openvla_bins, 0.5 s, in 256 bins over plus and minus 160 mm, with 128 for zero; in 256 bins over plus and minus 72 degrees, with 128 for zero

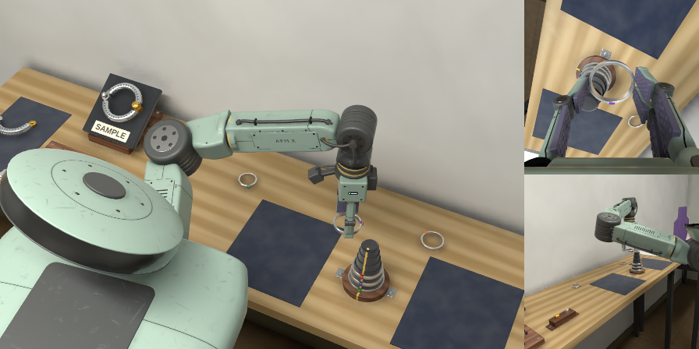R 176 89 1668, 1 70 72, 4 -72 70, 56. Base. Camera 2246, -2 -70 -72

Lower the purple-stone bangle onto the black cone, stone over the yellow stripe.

160 152 110 129 160 161 100 128 128 128
